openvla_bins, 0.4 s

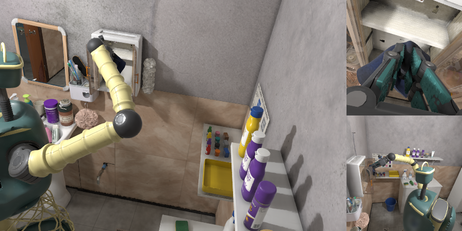R -363 -341 1562, 6 -2 100, 98 17 -6, 13. Base. Camera 2110, 11 -83 -55

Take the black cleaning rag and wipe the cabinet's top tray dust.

138 62 91 107 125 129 14 128 128 128
